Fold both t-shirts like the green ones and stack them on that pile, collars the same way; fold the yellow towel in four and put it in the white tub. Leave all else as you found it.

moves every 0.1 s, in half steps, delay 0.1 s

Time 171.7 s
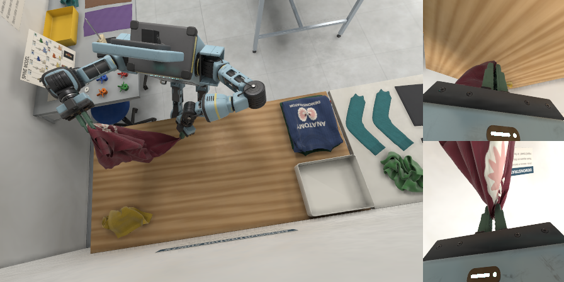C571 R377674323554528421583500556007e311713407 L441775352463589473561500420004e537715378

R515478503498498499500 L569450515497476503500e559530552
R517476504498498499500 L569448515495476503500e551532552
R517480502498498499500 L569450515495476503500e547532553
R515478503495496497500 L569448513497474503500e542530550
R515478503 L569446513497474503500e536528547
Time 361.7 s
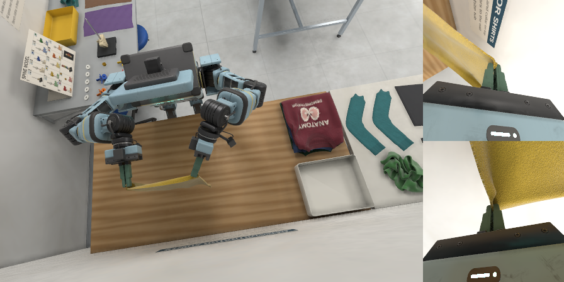C571 R417678270515518403599500515003e341702335 L475677278463551422509419442004e531699368

R508540436 L512544437
R508542434500500500500 L512544435500500500500e482518475
R509546431502500500500 L513546431502500500500e474514474
R509550433 L510548433
R509554445504500501500 L509552445502498500500
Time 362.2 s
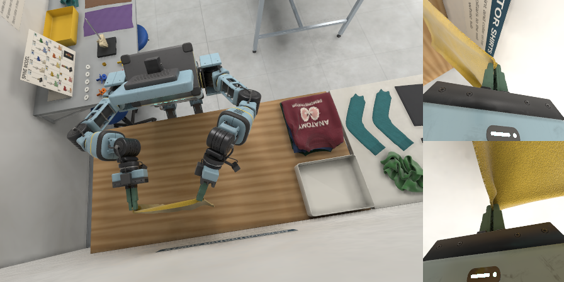C571 R420690251515518403599500515003e345709330 L478690260463552423509420441004e525704361

R504558472506500501500 L506558473504498501500
R498562502506502501500e489522494 L502562502506500501500
R494562527508502501500e474518500 L498560528508500499500
R491556545510500502500e471514502 L495556546510500500500
R489548559510500502500e469508505 L492546562510500502500
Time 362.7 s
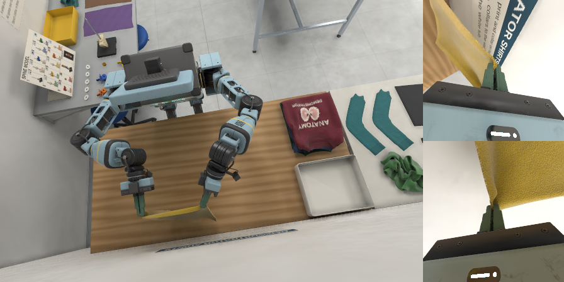C571 R420706250515524404599500515003e345716328 L478706258463556426510423437004e528712358

R488540567510502502500 L491542569510500502500
R487536571510502502500 L491536573510500502500
R487538571512502502500 L491538573512500502500
R487540569514502502500 L489540571514500502500e536508530
R488542567514502502500 L489540569516500500500e530502529
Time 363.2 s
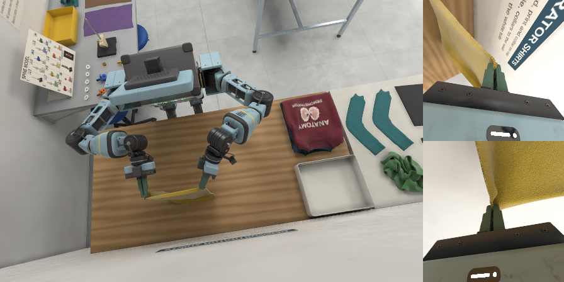C571 R417717268514533407599500515003e337718329 L475717277462562431512429430004e541717366

R488542567514500502500e483498507 L491540571516502500500e527506524
R488542567516500502500 L491542571516502502500e527510524
R488542567516502502500 L491544567516500502500e523510522
R490546565516502504500 L492546566516500500500e521508521
R488546563515502504500 L492548566516500500500
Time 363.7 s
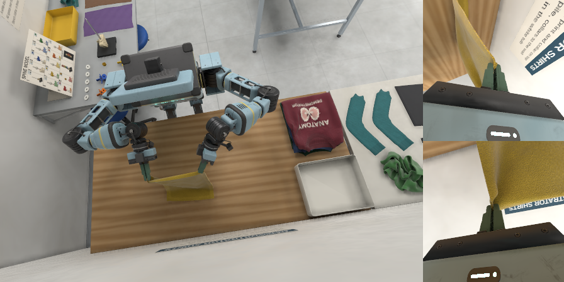C571 R415729287514545412599500515003e332719331 L472729295461570440512439422004e548719373

R488548561516502502500 L492550566518500503500
R488552561518502503500 L492552564520500503500
R489552559518502503500 L492552562520500501500
R489554559518502503500e498500500 L492554562518500501500
R489554555518500503500e497482508 L493554558518500503500
